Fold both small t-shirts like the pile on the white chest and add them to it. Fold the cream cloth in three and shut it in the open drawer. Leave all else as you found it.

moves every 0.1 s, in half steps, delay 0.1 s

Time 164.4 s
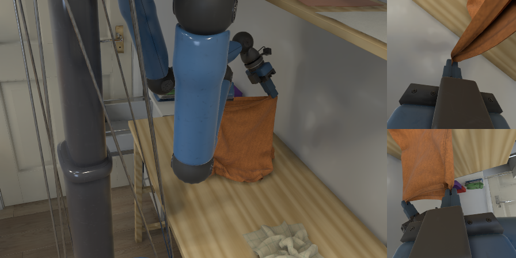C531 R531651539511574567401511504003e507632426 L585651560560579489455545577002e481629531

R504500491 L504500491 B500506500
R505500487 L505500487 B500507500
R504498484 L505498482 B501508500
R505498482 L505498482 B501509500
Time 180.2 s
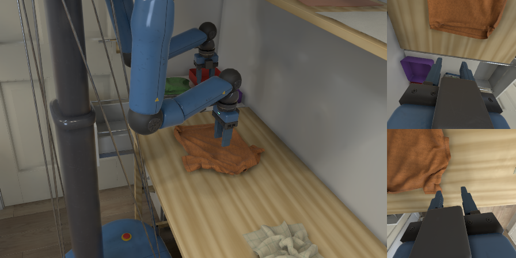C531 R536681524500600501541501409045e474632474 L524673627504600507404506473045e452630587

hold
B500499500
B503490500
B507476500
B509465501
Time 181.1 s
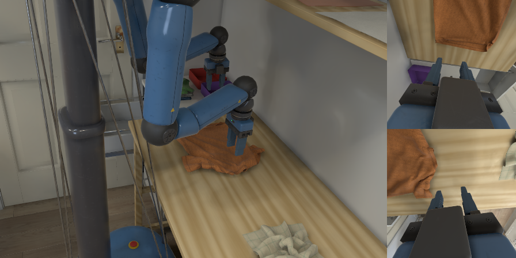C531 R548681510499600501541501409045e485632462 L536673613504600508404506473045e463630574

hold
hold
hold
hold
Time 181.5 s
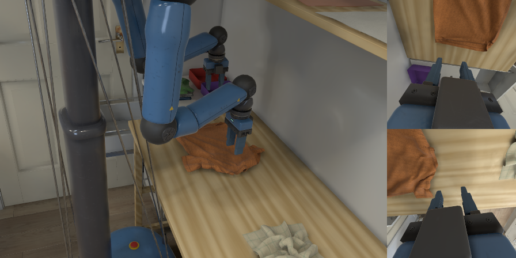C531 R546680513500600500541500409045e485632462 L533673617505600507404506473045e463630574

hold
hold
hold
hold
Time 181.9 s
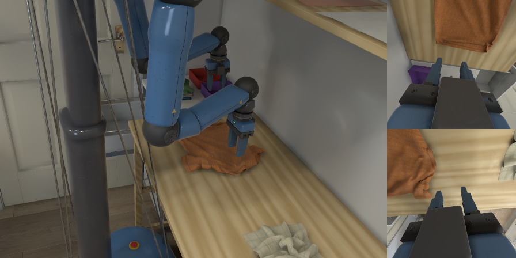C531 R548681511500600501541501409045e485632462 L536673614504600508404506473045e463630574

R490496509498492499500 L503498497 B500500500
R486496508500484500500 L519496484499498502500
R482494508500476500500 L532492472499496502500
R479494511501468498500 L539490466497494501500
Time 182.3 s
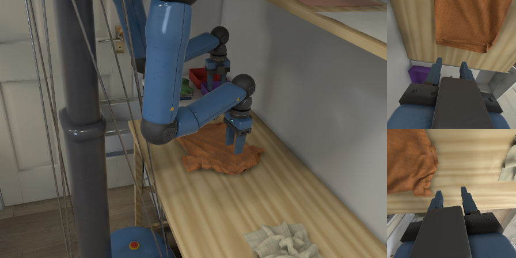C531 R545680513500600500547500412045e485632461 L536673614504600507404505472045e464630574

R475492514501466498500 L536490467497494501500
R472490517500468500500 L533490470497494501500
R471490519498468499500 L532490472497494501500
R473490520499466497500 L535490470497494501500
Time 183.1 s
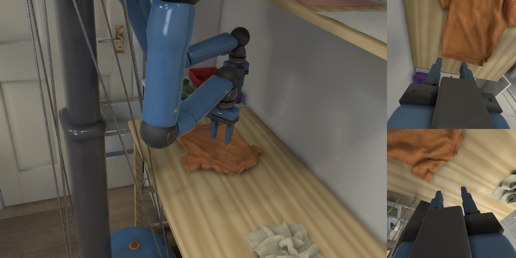C531 R534676520502600500584498446045e485631457 L553668599501600504407502464045e477626574

R472492517500466500500 L535490469497494501500
R474490518501466498500 L535490470497494501500
R474492518499468497500 L535490469497494501500
R474492518498468499503 L535490469497496501503
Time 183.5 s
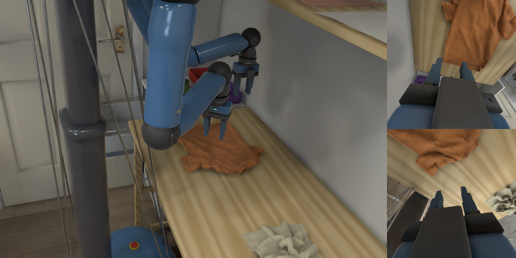C531 R528675524503600501595497469045e486631456 L561666592499600502409500459045e485623574

R475492516500468500500 L535490469497496501500
R473492515500468500500 L537490469497494501500
R473492515500466500500 L538490467497494501500
R474490518500466500500 L535492469497494501500
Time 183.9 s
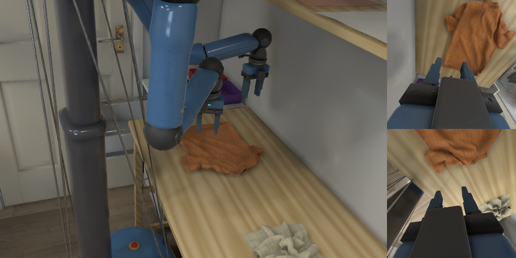C531 R523673528504600501600496494048e488631456 L569664585498600500410498456048e492620572

R474490518501466498500 L535492469497494501500
R474492518501468498500 L535490469497494501500
R475492516498468499500 L535488469497496501500
R475492516498468499500 L535490470497496501500
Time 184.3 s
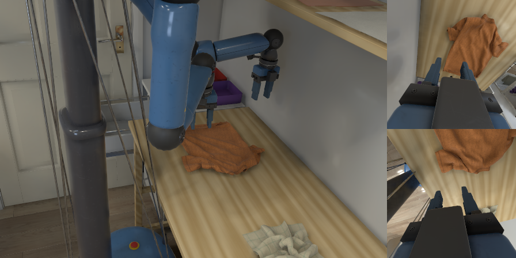C531 R517671532505600502598495520048e490631456 L577662577497600499413496452048e500615570

R480494514500474500500 L526492476497496501500
R486496508500484500500 L517494483
R492496503500492500500 L509498493500498500500
hold
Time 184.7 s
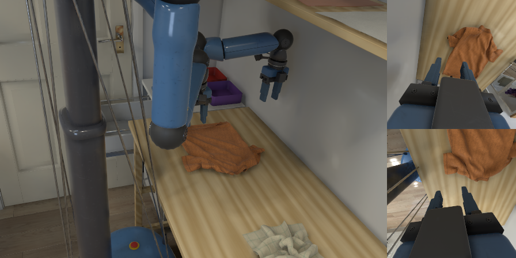C531 R512670534505600502592494539048e491632458 L583661572496600497414495450048e506610569

hold
hold
R500504500 L500502500
R500512500e500512500 L500510500e498514499
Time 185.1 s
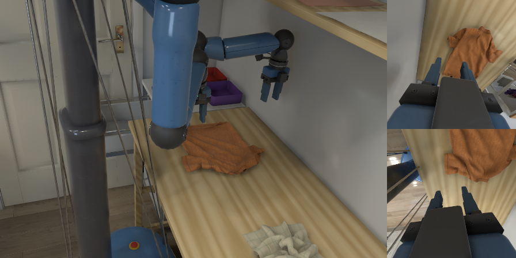C531 R512670535505600502591494540048e491632458 L584661572496600497414495449048e507610569

R500524500e500526500 L500524500e498528499
R500536500e500536500 L498536499e498538499
R500546500e499538497 L500546500e498540499
R500548500e500540496 L500548500e500540500
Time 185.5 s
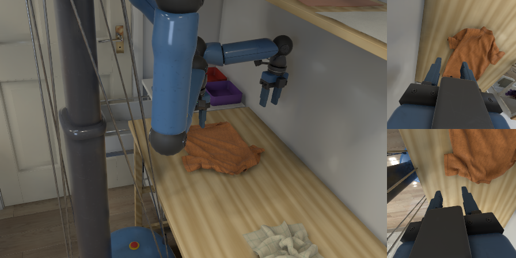C531 R512676535505600502591494540048e491637458 L584668572496600497414495449048e507615569

R500542500e499540497 L500542500e500540500
R498538499e500540500 L500538500e500540500
R498538499e500540500 L500538500e500540500
R500538500e500540500 L500538500e500540500
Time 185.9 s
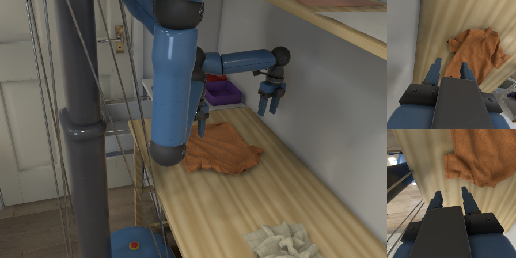C531 R512686535505600502591494540048e491646458 L584678572496600497414495449048e507624569

R500538500e500540500 L500538500e500540500
R500542500e500540500 L500540500e498542499
R500540500e500540500 L500538500e498542499
R500538500e500540500 L500538500e500542500
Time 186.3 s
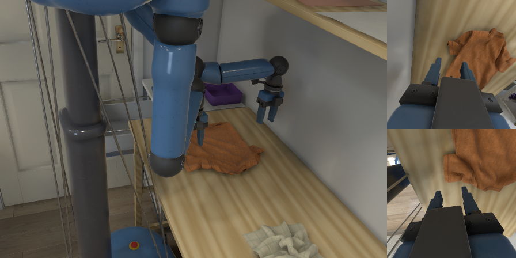C531 R512696535505600502591494540048e491655458 L584687572496600497414495449048e507633569

R500538500e500540500 L500540500e500542500
R500540500e500540500 L498540499e498542499
R500536500e500540500 L500536500e498540499
R500526500e501540503 L500526500e500540500
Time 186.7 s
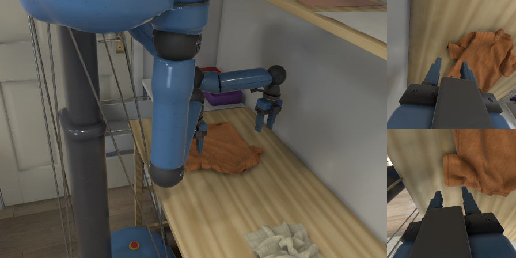C531 R512704535505600502591494540048e491664458 L584696572496600497414495449048e506642569

R500512500e501524503 L500512500e500524500
hold
hold
hold
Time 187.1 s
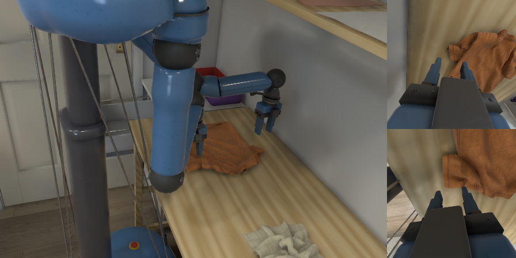C531 R512707535505600502591494540048e491669458 L584698572496600497414495449048e507647569

hold
R500502500 L500504500
R497508501500504500500 L501516498500494500500
R497512501500510500500 L500528496500488500500
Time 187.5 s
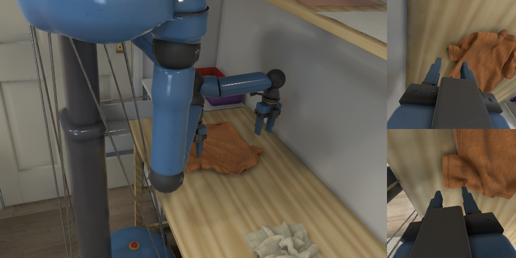C531 R512707535505600502592494540048e491669458 L584699572496600497414495448048e507647569

R496518500500514500500 L498542493500480500500
R495524502500516500500 L501554492500476500500
R494532504500514500500 L503560493500478500500
R495536502500512500500 L503560493500482500500
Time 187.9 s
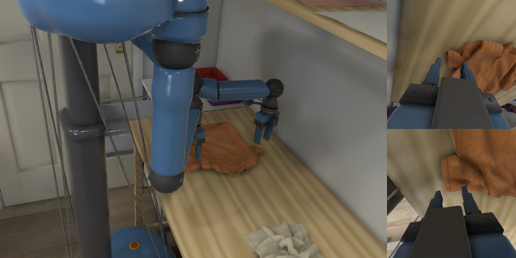C531 R511712535505600502595494529048e491669458 L584709570496600497423495436048e506647568

R497536501500508500500 L500550496500490500500
R500532500 L499536497
R500522500 L500522500
R500514500 L500514500
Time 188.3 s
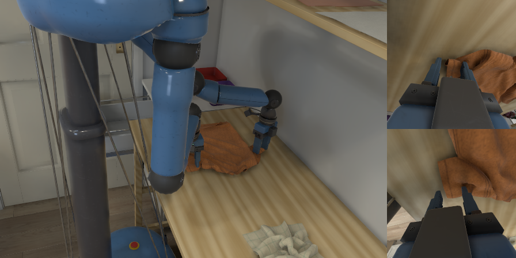C531 R511720535505600501597494525048e491669457 L584719569496600496428494431048e508646568

R500512500 L500512500
R500512500500500500494 L500510500501500498494
R502506501 L498506499
R506506502500500500488 L495506496500500500488
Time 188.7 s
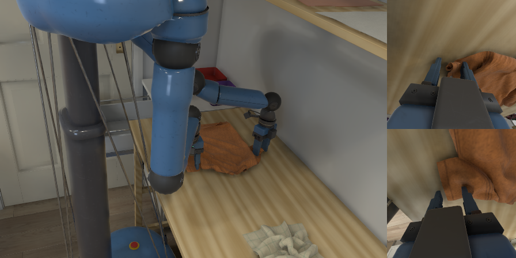C531 R511721535505600501597495525048e491669457 L584721569497600497428495431048e508646568

R507506503 L495506496
R509506504501500498481 L495506496500500500490
R512506502 L495506496500500500490
R510506502500500500492 L494506498500500500497
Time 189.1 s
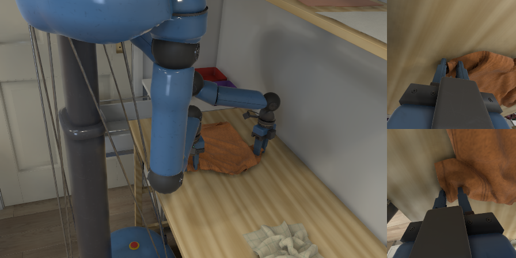C531 R511721536505600502597495525030e491669457 L583721568497600496428495431026e507647568

R510506502 L493506495
R508506501500500500495 L493506495500500500493
R508506501 L493506495
R508506501500500500494 L495508496500500500494
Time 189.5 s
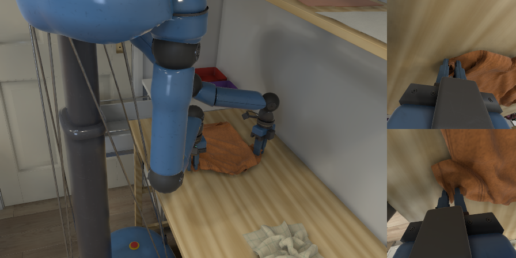C531 R513721536505600502597494525017e491669458 L582721567497600496428495431017e506648567

R508506501 L493508495
R508506501497500501495 L493508495499500502494
R510506502497500501495 L491508495499500502494
R510506502500500500500 L493508495
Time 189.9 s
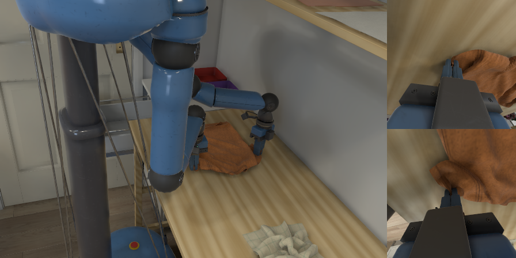C531 R515721537505600501597495525005e491669459 L581721566497600496428495431005e505649567

L493508495
hold
R503506499500500500490 L496508499500500500490
hold
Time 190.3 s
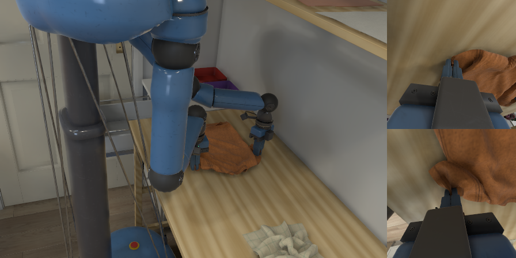C531 R516721537505600502597494525005e491669459 L580721566497600496428495431004e504650566

hold
R501502498 L499502502
R499496497498504499500 L503498503502498501500
R497488497500506500500 L507490503503498499500
R494482498500506500500 L511482504503498497500
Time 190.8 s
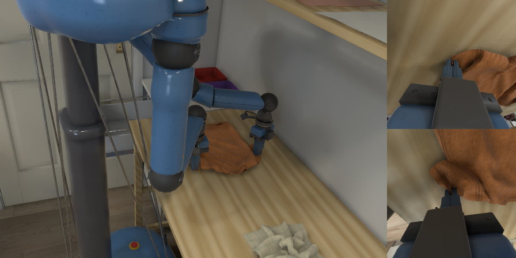C531 R515721537506600501597494524004e491669459 L581721566497600497428496430004e504650566

R493480497500506500500 L512480507504498495500
R493480497500506500500 L512480507503496497500
R491484495499508502500 L514484508503496497500
R491488495499510502500 L518488509504496495500
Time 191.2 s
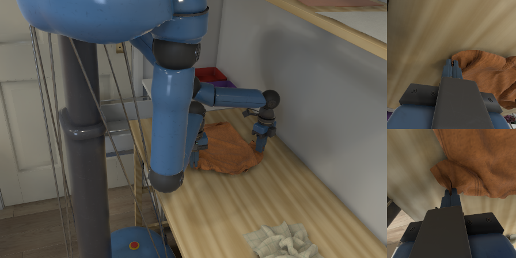C531 R514717536506600501598494519004e491669458 L583717567499600499430499429004e504649566

R491492495500512500500 L520492510504494495500
R492494493500512500500 L519494512506494496500
R490496492500512500500 L519496512506494496500
R490496492500514500500 L520496510504494495500
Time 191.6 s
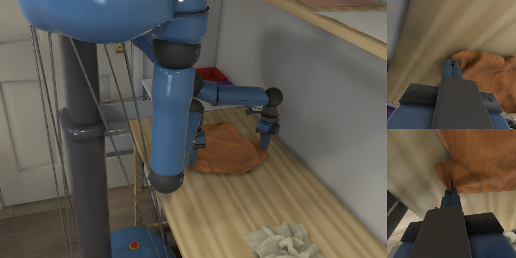C531 R512715535505600501599495511004e491669457 L588715570502600503433503426004e507647566

R491496495500512500500 L518496509503496497500
R494498498500506500500 L512498507503498499500
hold
R498500499500502500500
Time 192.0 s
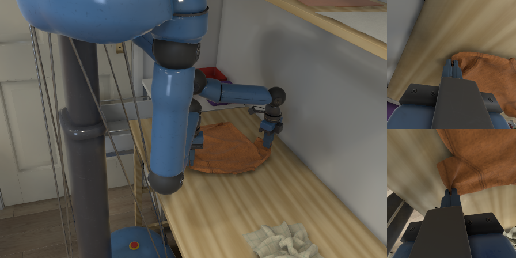C531 R510714533505600500600495503004e491669456 L591714572504600505435507424004e510644567

hold
hold
L500498500
hold
hold
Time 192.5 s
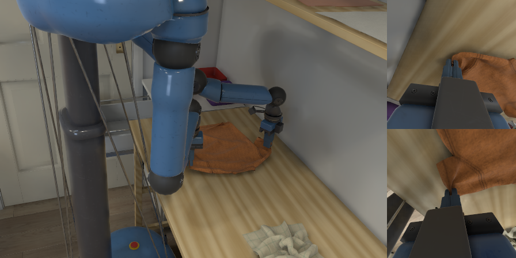C531 R510714533505600500600495503004e491669456 L591714572504600505435507424004e510644567

R500504500 L506506500501506498500
R499510497 L515510501503514497500
R499514497 L515512501503514497500
R498514499 L513514499501512498500
